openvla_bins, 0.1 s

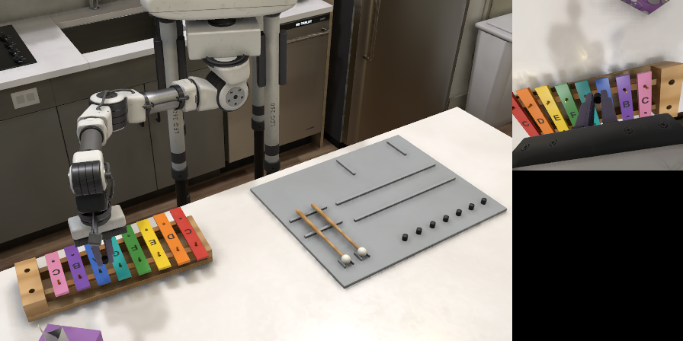R -337 195 1307, -1 81 59, -90 25 -35, 13. Base. Camera 1041, 0 -81 -59

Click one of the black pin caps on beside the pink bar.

112 130 124 128 128 128 0 128 128 128
